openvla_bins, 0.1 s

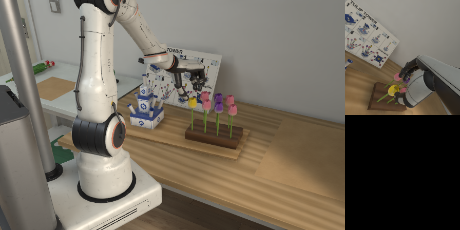R 79 -98 1433, 27 78 57, 64 -58 50, 51, tips 21 30 176, 34 103 178, 9 103 178, -14 57 94, -30 56 85. Base. Camera 850, -2 -87 -49

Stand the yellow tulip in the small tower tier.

127 134 130 128 128 128 96 128 128 128 128 128 128 128 128 128 128 128 128 128 128 128 128 128 128
